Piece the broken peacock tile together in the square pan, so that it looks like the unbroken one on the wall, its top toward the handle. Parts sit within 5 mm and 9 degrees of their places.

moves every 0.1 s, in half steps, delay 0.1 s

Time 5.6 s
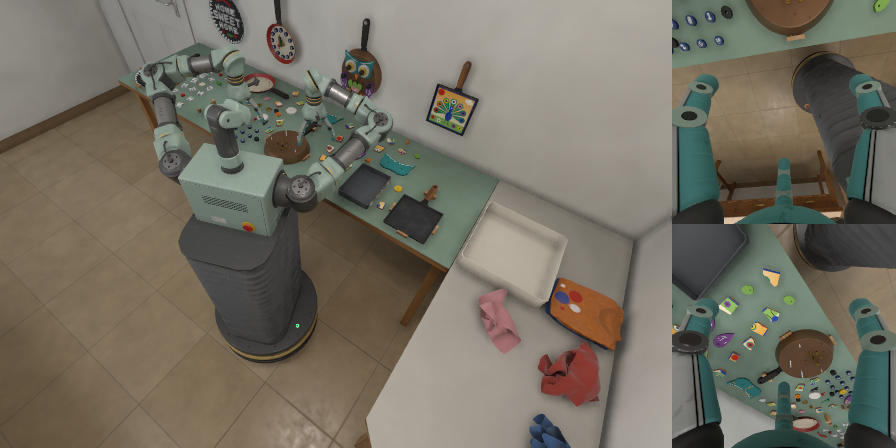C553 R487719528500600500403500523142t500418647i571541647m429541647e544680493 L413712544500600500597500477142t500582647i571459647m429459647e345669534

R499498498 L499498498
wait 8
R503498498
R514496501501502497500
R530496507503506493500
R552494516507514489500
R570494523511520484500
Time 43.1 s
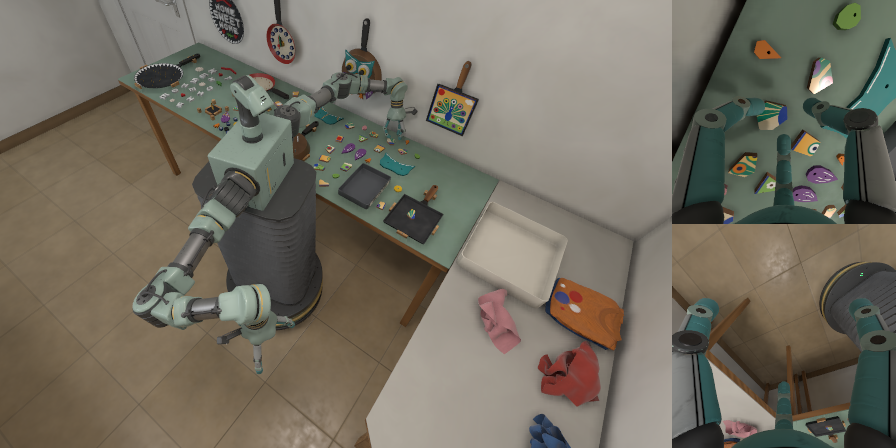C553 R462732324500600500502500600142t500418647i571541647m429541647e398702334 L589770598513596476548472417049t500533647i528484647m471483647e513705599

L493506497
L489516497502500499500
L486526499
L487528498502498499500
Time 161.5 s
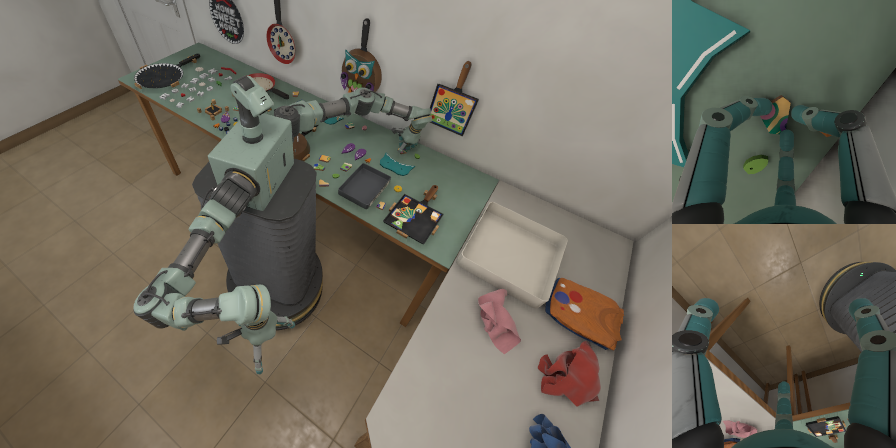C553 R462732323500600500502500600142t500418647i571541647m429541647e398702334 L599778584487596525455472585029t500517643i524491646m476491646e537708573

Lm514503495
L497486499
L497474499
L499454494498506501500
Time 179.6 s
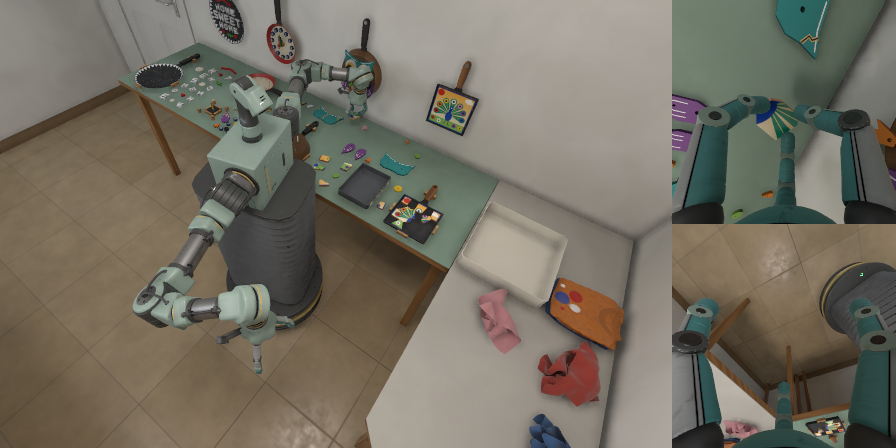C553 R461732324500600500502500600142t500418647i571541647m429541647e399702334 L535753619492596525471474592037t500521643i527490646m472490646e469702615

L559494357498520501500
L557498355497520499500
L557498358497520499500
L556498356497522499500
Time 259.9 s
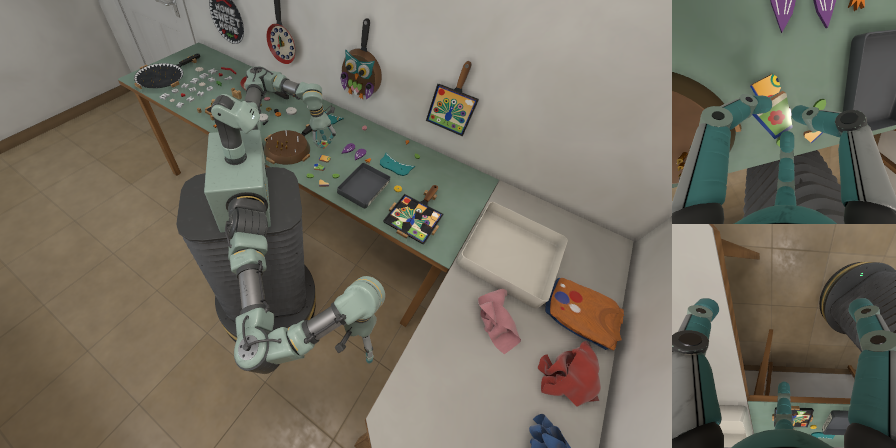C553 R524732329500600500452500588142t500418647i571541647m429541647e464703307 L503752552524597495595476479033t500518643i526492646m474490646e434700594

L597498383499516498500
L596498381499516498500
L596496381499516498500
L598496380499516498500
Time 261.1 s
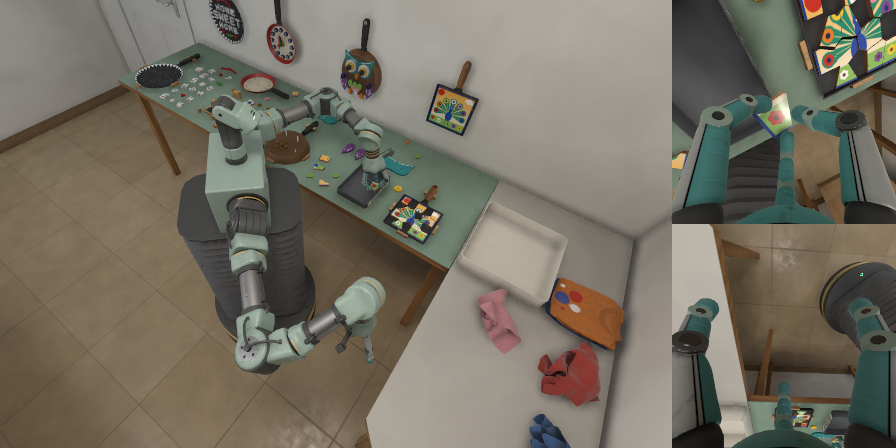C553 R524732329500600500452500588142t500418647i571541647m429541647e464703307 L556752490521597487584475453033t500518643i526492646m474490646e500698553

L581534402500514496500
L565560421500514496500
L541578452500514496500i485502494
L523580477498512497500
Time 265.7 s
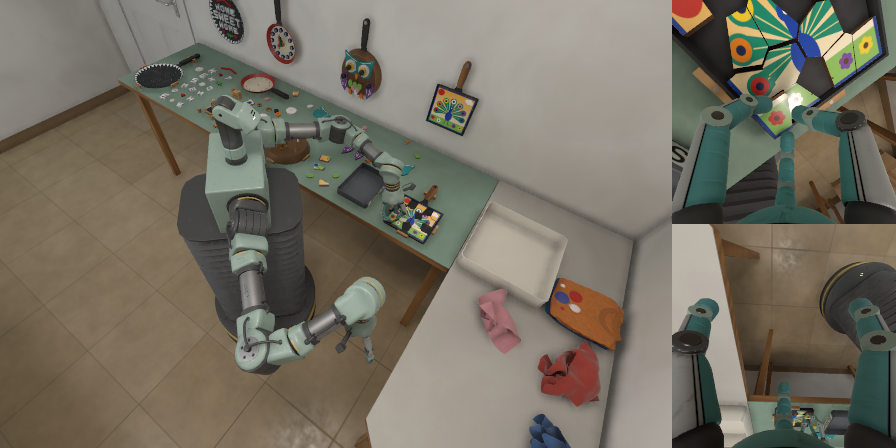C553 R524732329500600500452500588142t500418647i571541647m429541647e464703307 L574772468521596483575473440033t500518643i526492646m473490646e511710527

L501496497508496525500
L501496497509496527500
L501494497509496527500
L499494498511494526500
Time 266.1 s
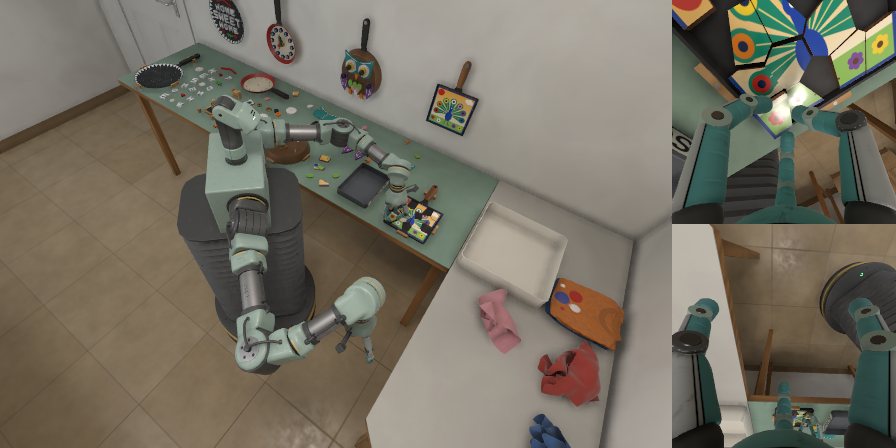C553 R524732329500600500452500588142t500418647i571541647m429541647e464703307 L574773467508599487579486440033t500518643i526492646m473490646e514708518

L496498498508496516500
L496502500
L497504502
L497504502500500500500
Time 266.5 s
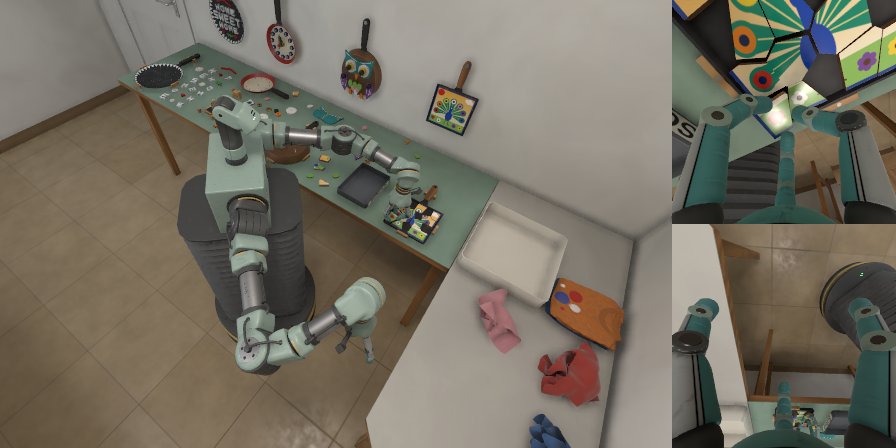C553 R524732329500600500452500588142t500418647i571541647m429541647e464703307 L574773467496600492582499442033t500518643i526492646m473490646e515706506

L498502501
L500500500
L503498501
L501496502499500498500
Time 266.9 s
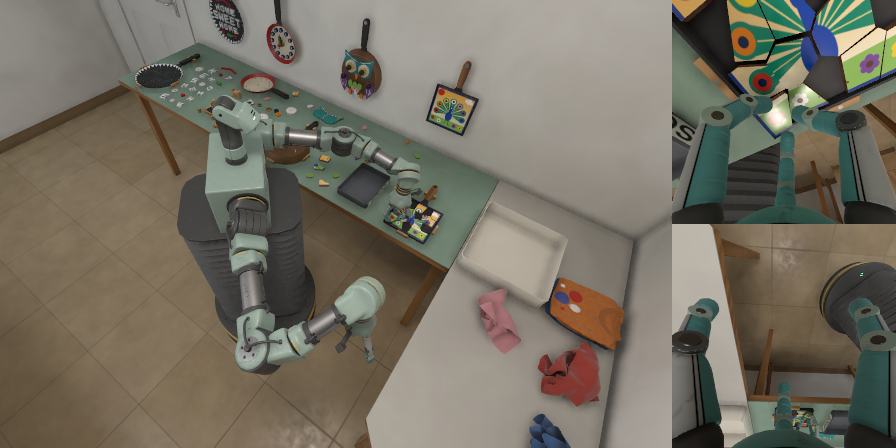C553 R524732329500600500452500588142t500418647i571541647m429541647e464703307 L575774467496600492581499442033t500518643i526492646m473490646e515707504

L498498504498500492500
L494500506495500484500
L491502508493500481500
L489502504492500479500
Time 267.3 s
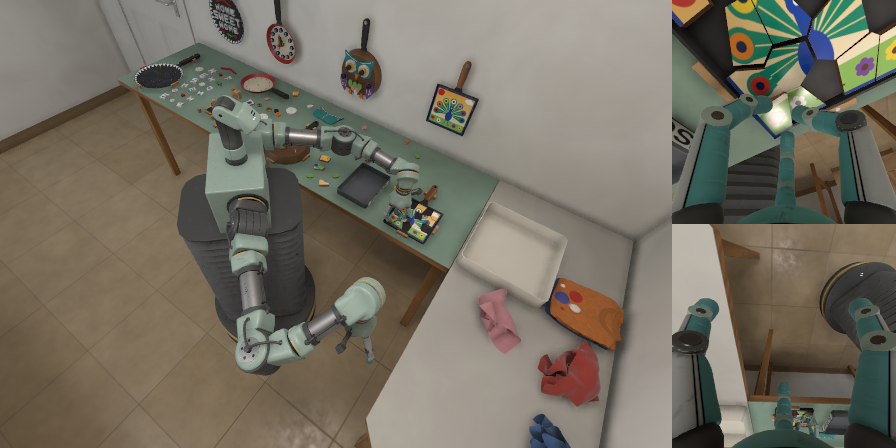C553 R524732329500600500452500588142t500418647i571541647m429541647e464703307 L576774467502600491581493442033t500518643i526492646m473490646e514708512

L490504503492500479500
L491502501492500479500
L492502502492500484500
L492500502494500487500
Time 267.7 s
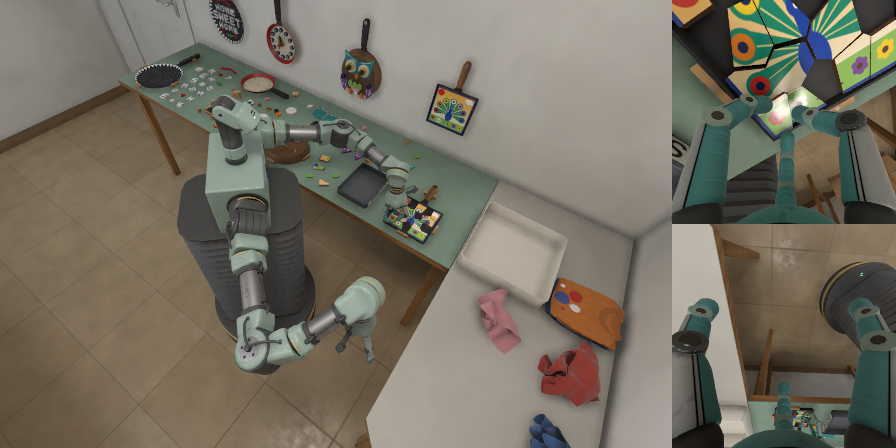C553 R524732329500600500452500588142t500418647i571541647m429541647e464703307 L575775467515598486579480443033t500518643i526492646m473490646e512710523

hold
hold
hold
hold
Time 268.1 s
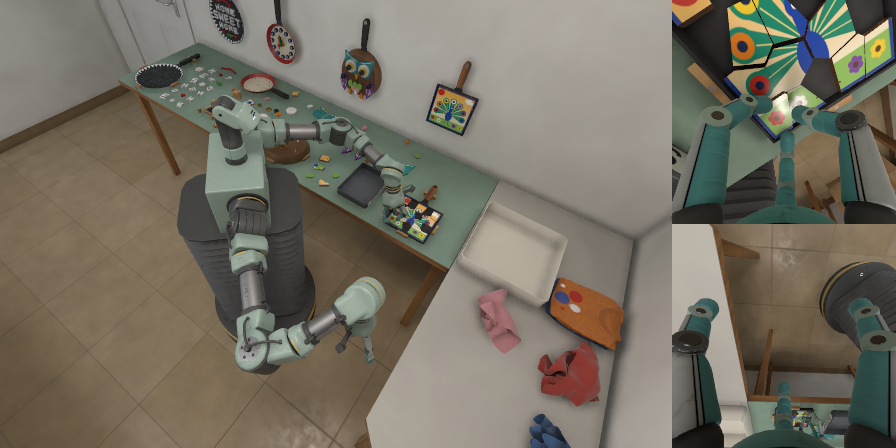C553 R524732329500600500452500588142t500418647i571541647m429541647e464703307 L574775467519597484579476443033t500518643i526492646m473490646e512711525

hold
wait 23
Li486503495m514504495
L500496500t500502501i487501496m512503496
Lt500508502i494496499m506499498
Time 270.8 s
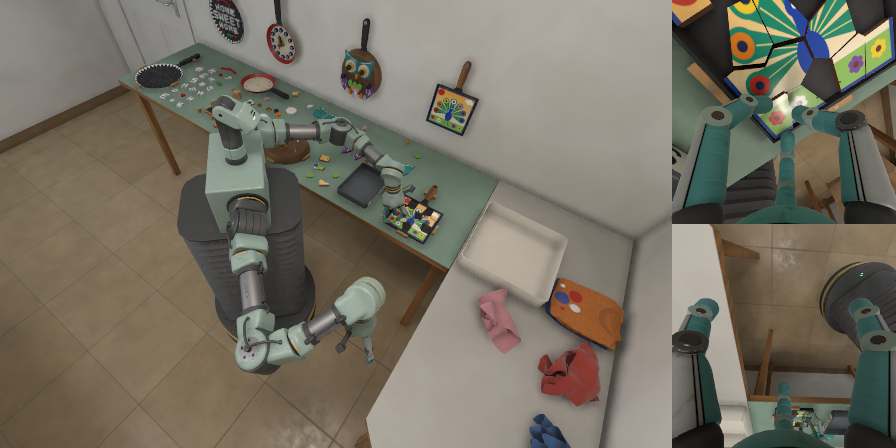C553 R524732329500600500452500588142t500418647i571541647m429541647e464703307 L574775467518597484579476443033t500518643i526493646m473490646e512711525

L502496499t500514503i502492500m499495500
Lt500513503i505493501m497494501
Li505493501m497494501
L498496501i503495501
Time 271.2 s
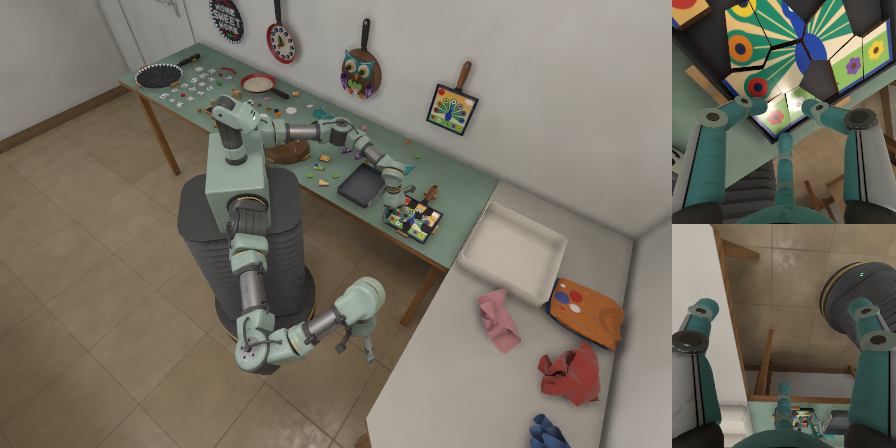C553 R524732329500600500452500588142t500418647i571541647m429541647e464703307 L575775467518597484579476443047t500532646i528486646m472486647e512711524

L497486499i501498500m499498500
L496472500i500499500
L495450503500498500500
L491432508498494501500t500499500m501501500
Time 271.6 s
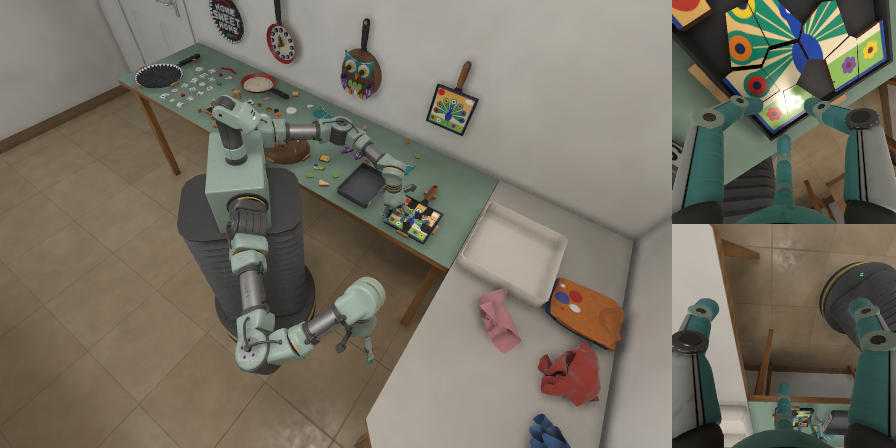C553 R524732329500600500452500588142t500418647i571541647m429541647e464703307 L575773467518597484579476443052t500534647i530483647m470483647e512710524

L479412520499488503500t500495499i495503499m506503499
L461404535500482504500t500499500i498501500m502501500
L435416563500476504500
L410442587501472506500
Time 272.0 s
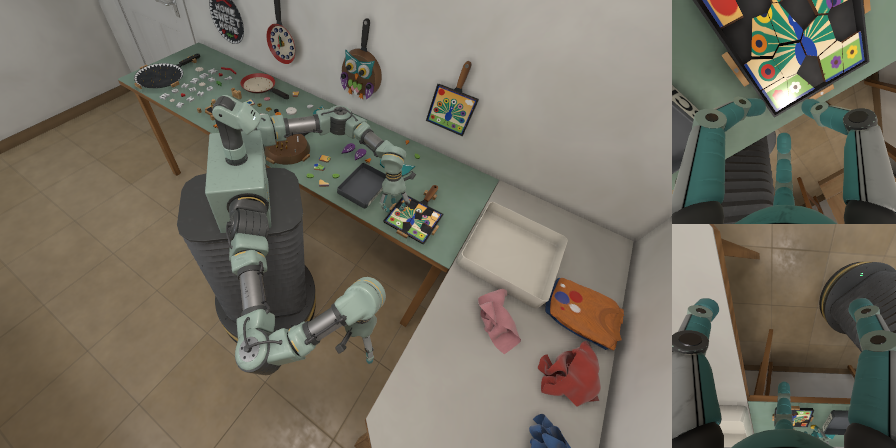C553 R524732329500600500452500588142t500418647i571541647m429541647e464703307 L569756472518597486584477451047t500532647i527484646m473485647e510698533

L393470605501470506500
L384486610501470506500
L383496613501470506500
L382498611501470506500
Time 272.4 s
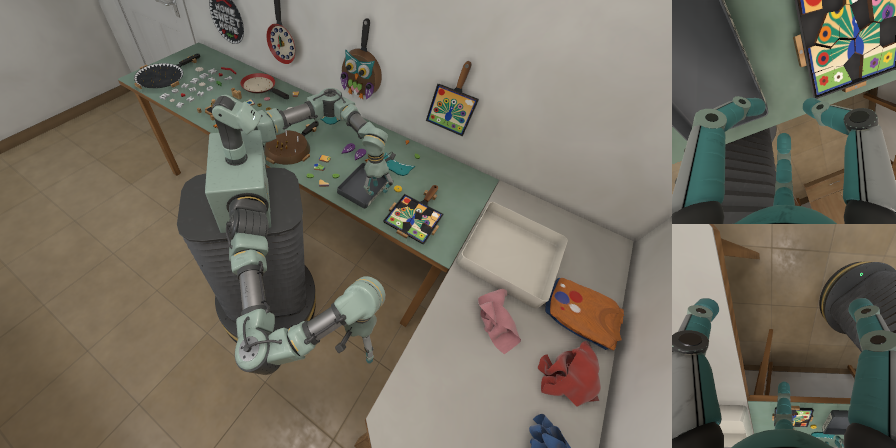C553 R524732329500600500452500588142t500418647i571541647m429541647e464703307 L552752489518598490592480466048t500532647i528484647m473484647e502695549

L384500610501470506500
L382500611501470506500
L383500613501468506500
L383498613503468505500
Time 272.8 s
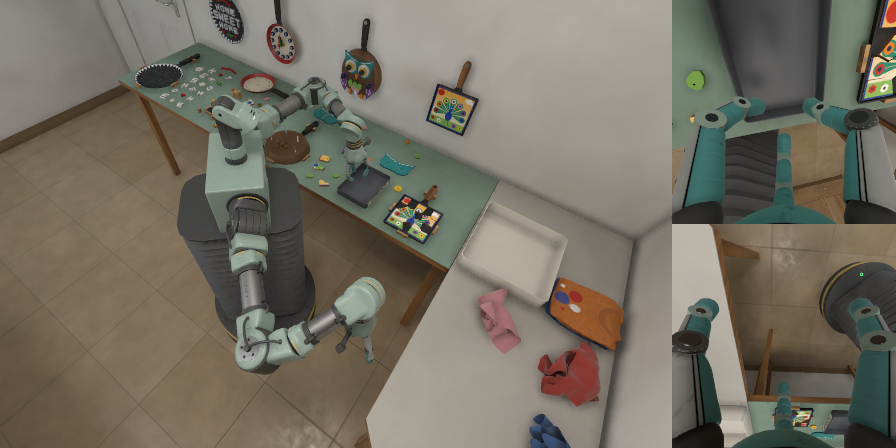C553 R524732329500600500452500588142t500418647i571541647m429541647e464703307 L531752509516598494597483484048t500532647i528484647m473484647e485695570

L385498612503470505500
L384498610502470503500
L384500610502470503500
L384498610502470503500
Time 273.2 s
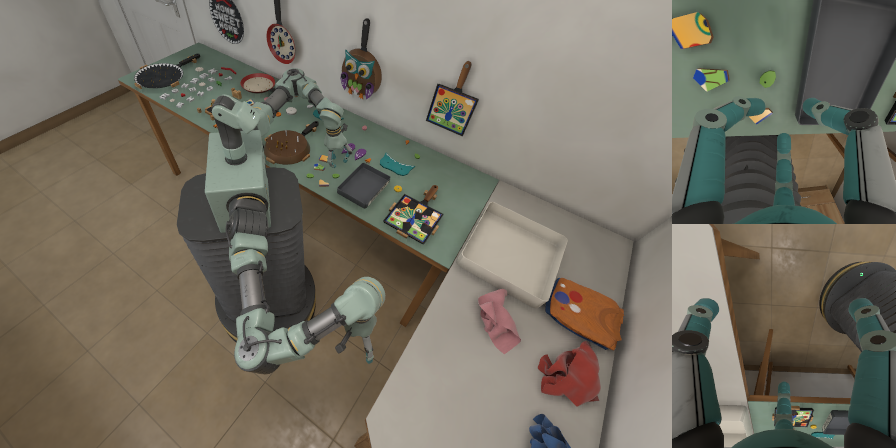C553 R524732329500600500452500588142t500418647i571541647m429541647e464703307 L510752529515599498599485503048t500532647i528484647m473484647e463696585

L385498612502470503500
L386498613502470503500
L389500614504468502500
L390498616504468502500
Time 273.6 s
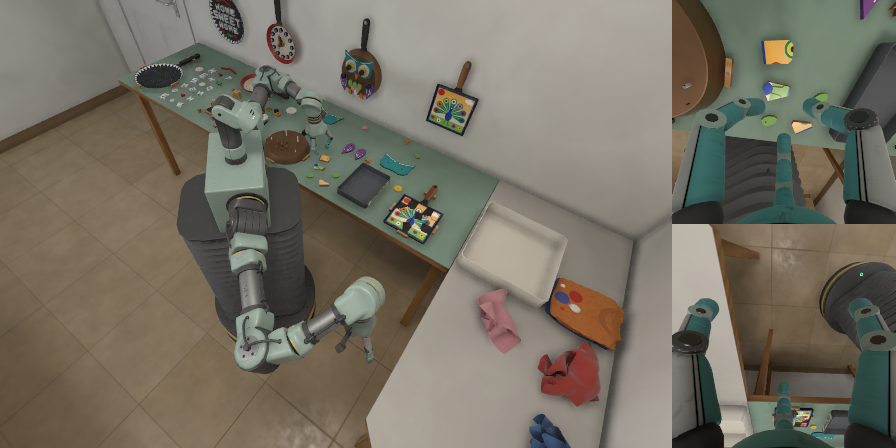C553 R524732329500600500452500588142t500418647i571541647m429541647e464703307 L487752552514599502596486524048t500532647i528484647m473484647e424700594

L387498610504470502500
L381498605504470502500
L379500601503470501500
L381498605504468500500e354518444
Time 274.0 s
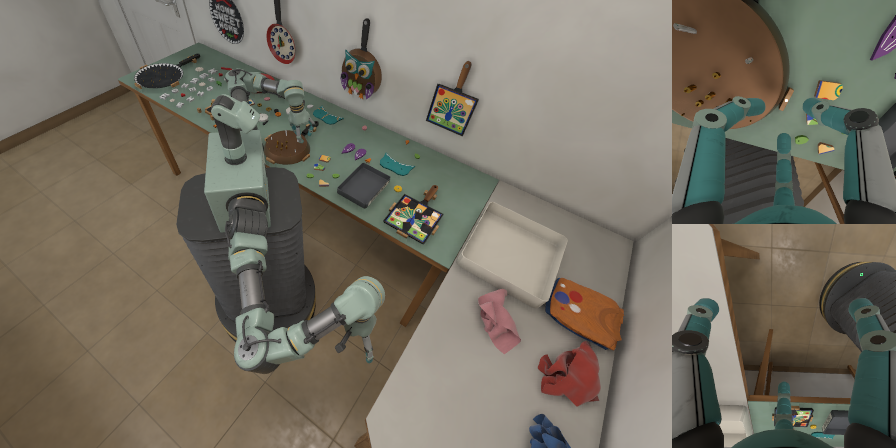C553 R524732329500600500452500588142t500418647i571541647m429541647e464703307 L469752569512599506591486539048t500532647i528484647m473484647e400703591

L383498608504470500500e371516438
L384498610504470500500e383510435
L384500610504470500500e403504437
L384498610504468500500e420500441
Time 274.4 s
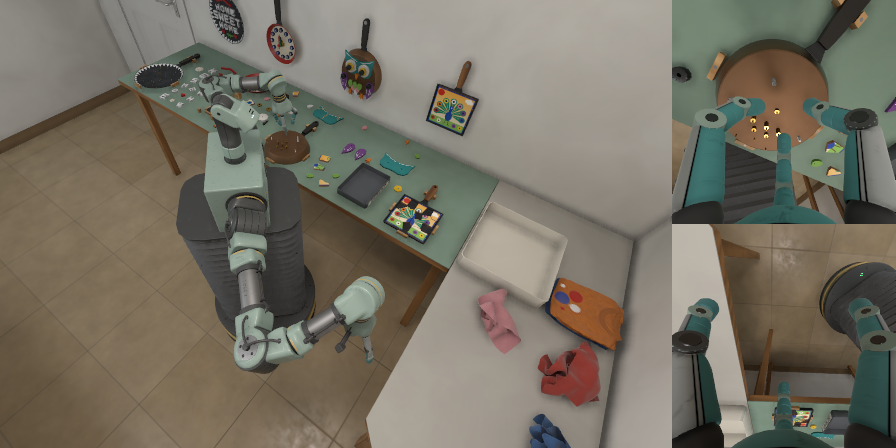C553 R524732329500600500452500588142t500418647i571541647m429541647e464703307 L445752591511599510580485558048t500532647i528484647m473484647e370706577

L386498609504470500500e432498445
L386498609504470500500e446496453
L384500610506470499500
L384500610505468497500
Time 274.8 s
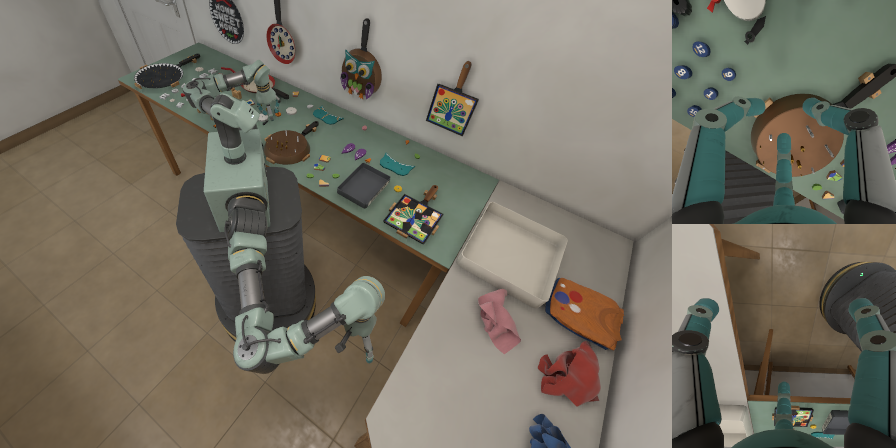C553 R524732329500600500452500588142t500418647i571541647m429541647e464702307 L425752611510598515568483572048t500532647i528484647m473484647e359706568

L384496610505470497500e477496477
L386498609505470497500e488498488
L386498609505470497500
L386498609505470497500e512502512
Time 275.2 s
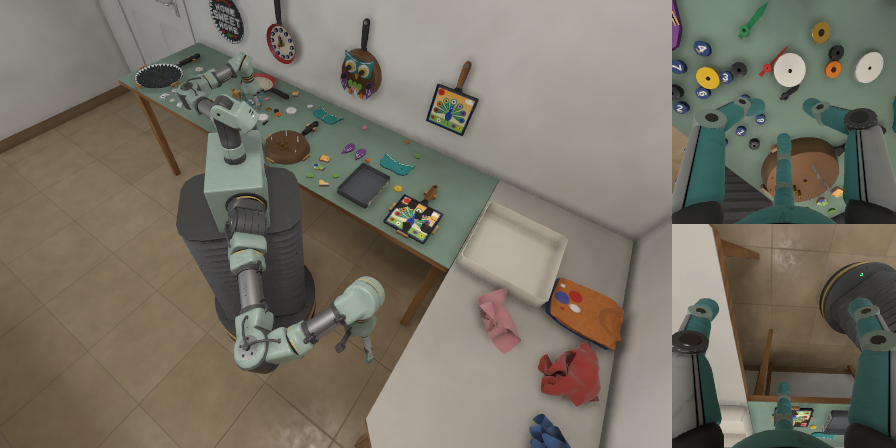C553 R524732329500600500452500588142t500418647i571541647m429541647e464702307 L406752629509598518554480582048t500532647i528484647m473484647e357705565

L386498609505470497500
L388502608507470496500
L395520601507470496500
L408538591507470496500
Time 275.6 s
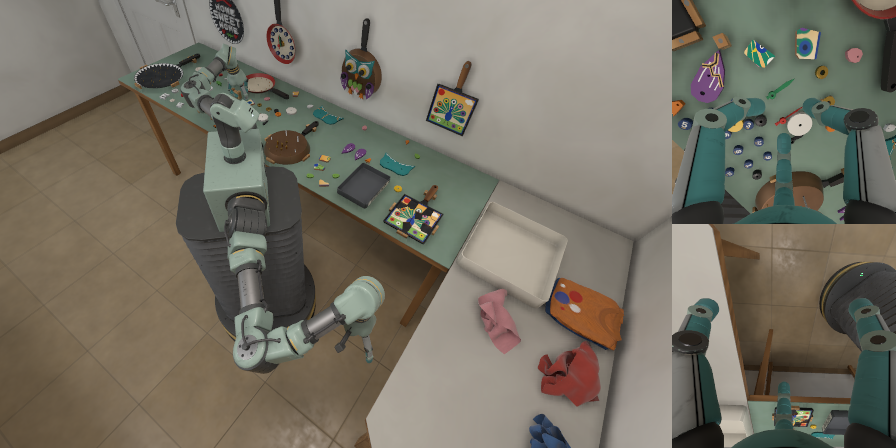C553 R524732329500600500452500588142t500418647i571541647m429541647e464702307 L383753651508597523535476590048t500532647i528484647m473484647e361705570

L434560565505472497500e542536531
L460572543505476497500e532548523
L483568522505482497500
L495554510504488500500
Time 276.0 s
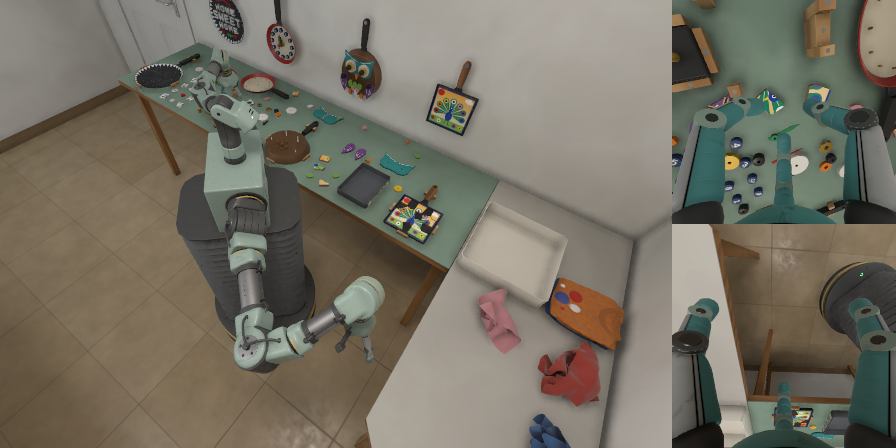C553 R524732329500600500452500588142t500418647i571541647m429541647e464703307 L373765660506596526520473594048t500532647i528484647m473484647e368712575

L499530503503494501500
hold
L501500497
hold
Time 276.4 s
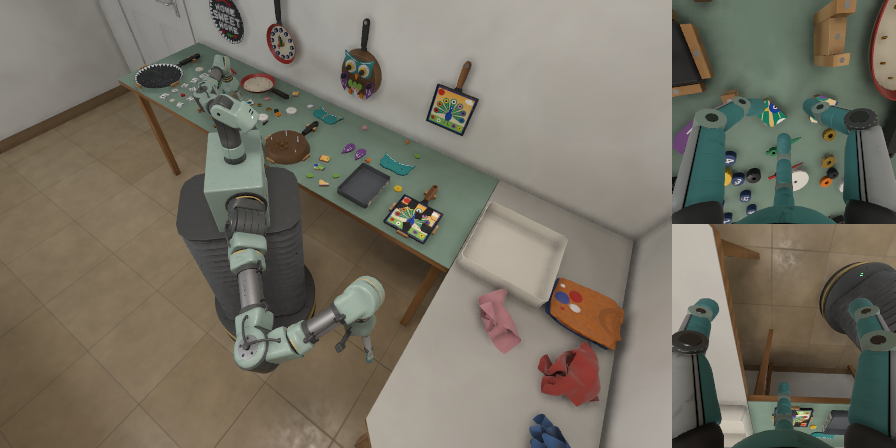C553 R524732329500600500452500588142t500418647i571541647m429541647e464702307 L373769661505596527518472594048t500532647i528484647m473484647e368714575

hold
L499506498
L501516497
L502526496
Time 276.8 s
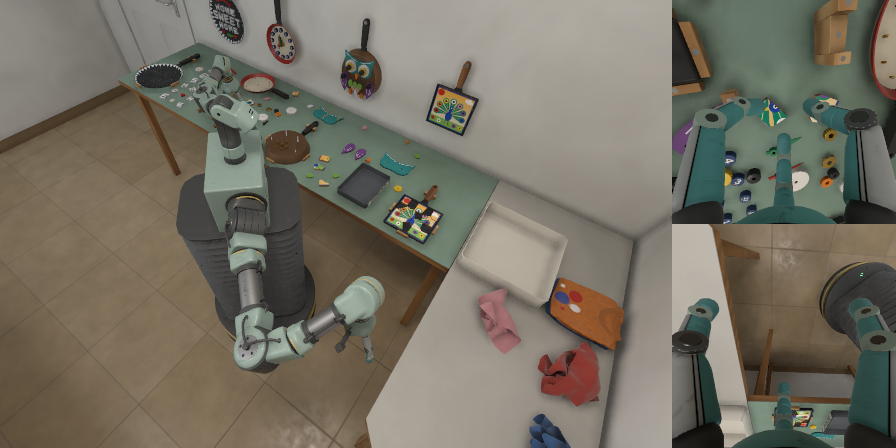C553 R524732329500600500452500588142t500418647i571541647m429541647e464702307 L373771660505596527518472594048t500532647i528484647m473484647e368715574

L503528498
L502526499
L499522498t500495500i497502500m504502500
L499516498t500488500i490506500m511506500
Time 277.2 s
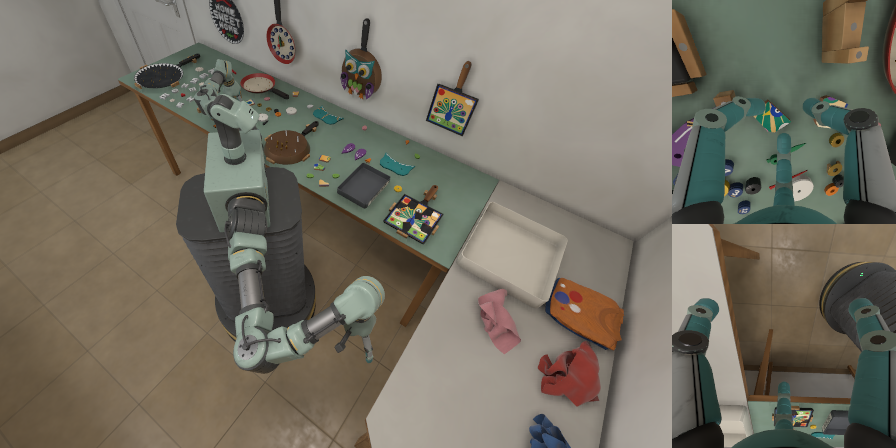C553 R524732329500600500452500588142t500418647i571541647m429541647e464702307 L374776660505596527518472594048t500532647i528484647m473484647e368718574

Lt500488500i490506500
L499502498t500497499i497502499m504502499
Lt500497498i492503497m508503496
Lt500495497i487505494m513505494
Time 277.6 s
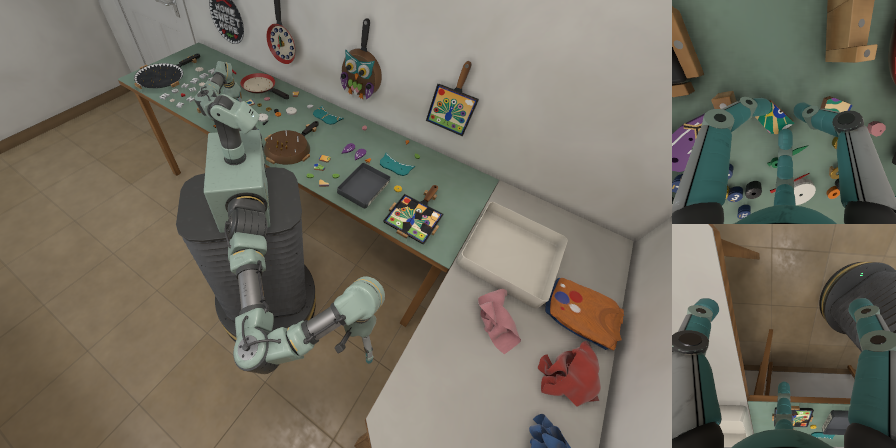C553 R524732329500600500452500588142t500418647i571541647m429541647e464702307 L374777660505596527518472594033t500522646i524489647m477489648e368719574

Lt500492496i484506493m516506493
hold
hold
hold
hold
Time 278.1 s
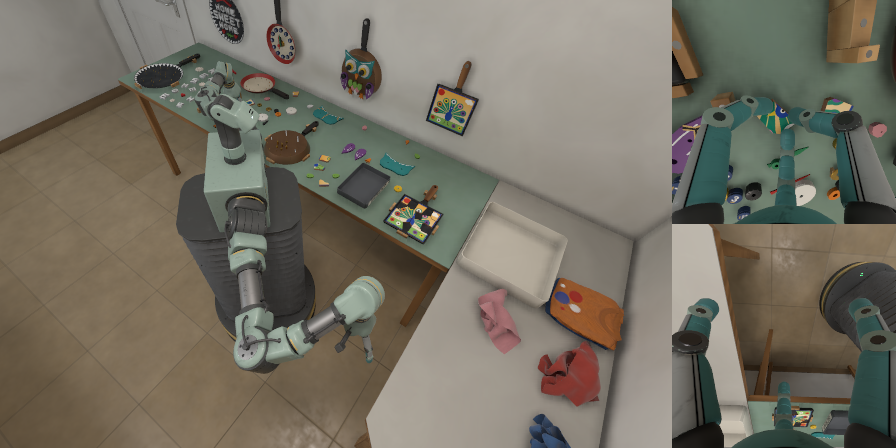C553 R524732329500600500452500588142t500418647i571541647m429541647e464702307 L374777660505596527518472594027t500514642i524492646m477492646e369719574

L500494500
L500488500
L500474500
L499464498
L497456499
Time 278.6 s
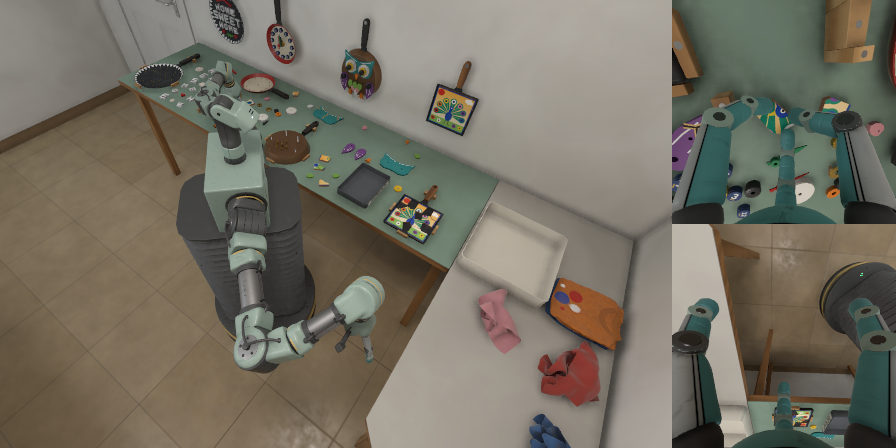C553 R524732329500600500452500588142t500418647i571541647m429541647e464702307 L374776660505596527518472594027t500514642i524492646m477492646e368718574

L497456499e497484499
L499470498e499492503
L499484498
hold
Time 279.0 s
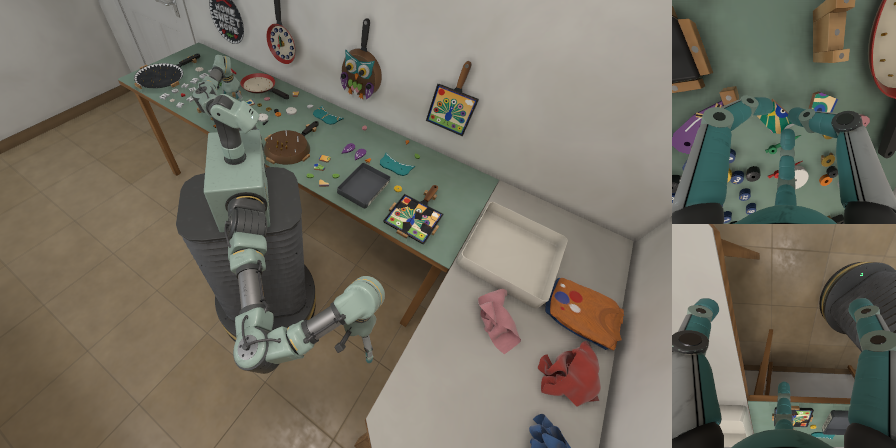C553 R524732329500600500452500588142t500418647i571541647m429541647e464702307 L374769660505596527518472594027t500514642i524492646m477492646e368715574

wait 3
L499498498
L500500496
hold
hold
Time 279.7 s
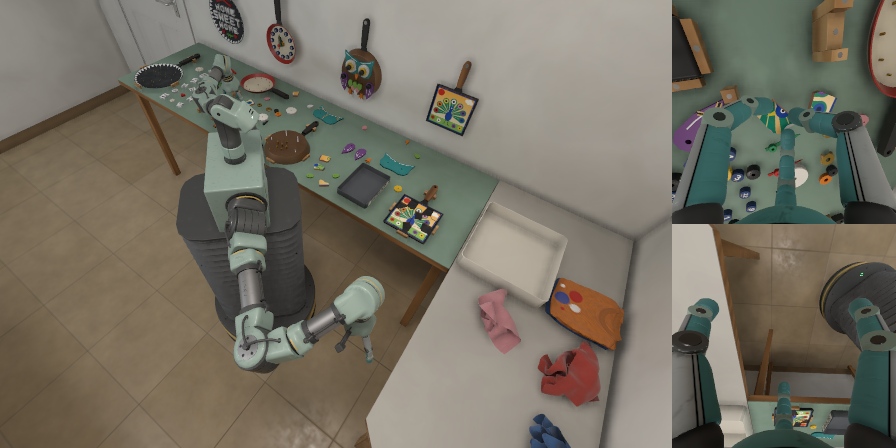C553 R524732329500600500452500588142t500418647i571541647m429541647e464702307 L374769660505596527518472594027t500514642i524492646m477492646e367715574

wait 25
L499494498
L499482498
L501468497
L505448497499502498500
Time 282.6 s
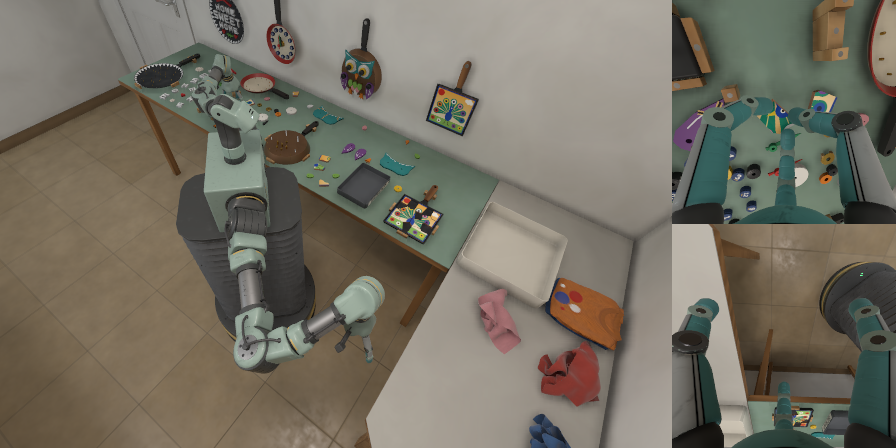C553 R524732329500600500452500588142t500418647i571541647m429541647e464702307 L374768660505596527518472594027t500514642i524492646m477492646e367714574

L516436492499506498500
L539430483500510500500
L566438470500514500500
L593454457500516500500e485486490
